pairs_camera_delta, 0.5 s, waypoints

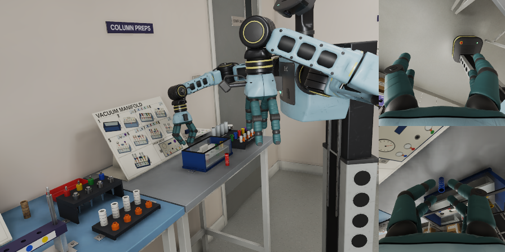R -14 67 1308, 17 98 7, 90 -19 38, 21, tips 19 -19 131, 19 18 131, -19 19 131, -19 -19 131. L 168 12 678, 10 97 23, 4 -24 97, 112, tips 19 66 131, 19 -66 131, -19 -66 131, -19 66 131. Base. Camera 451, -9 -97 -23

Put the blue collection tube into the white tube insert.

R: position x=+1 y=+31 z=+8 rotation rx=+0.1 ry=-0.1 rz=+0.5 grip=+5 thumb thumb_x=+0 thumb_y=-2 thumb_z=+0 index index_x=+0 index_y=+3 index_z=+0 middle middle_x=+0 middle_y=+2 middle_z=+0 ring ring_x=+0 ring_y=-2 ring_z=+0 | L: position x=+0 y=+0 z=+0 | base forward=+0 left=+0 turn_left=+0.0
